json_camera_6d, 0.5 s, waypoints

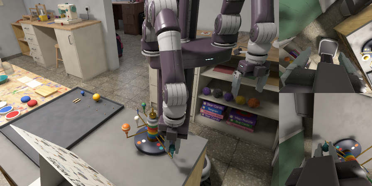R 116 194 669, 6 86 51, -96 -10 27, 23. L 431 -13 759, 6 85 52, -99 12 -9, 94. Base. Camera 621, -6 -86 -51
{"right": {"position": [0.116, 0.194, 0.669], "rotation": [-0.287, 0.507, -0.813, -0.956, -0.103, 0.274], "gripper": 0.023}, "left": {"position": [0.431, -0.013, 0.759], "rotation": [0.139, 0.505, -0.852, -0.989, 0.120, -0.090], "gripper": 0.094}, "base": [0.000, 0.000, 0.000]}

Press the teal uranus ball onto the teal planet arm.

{"right": {"position": [0.117, 0.200, 0.674], "rotation": [-0.287, 0.505, -0.814, -0.956, -0.102, 0.274], "gripper": 0.000}, "left": {"position": [0.431, -0.013, 0.759], "rotation": [0.139, 0.504, -0.852, -0.989, 0.120, -0.090], "gripper": 0.094}, "base": [0.000, 0.000, 0.000]}
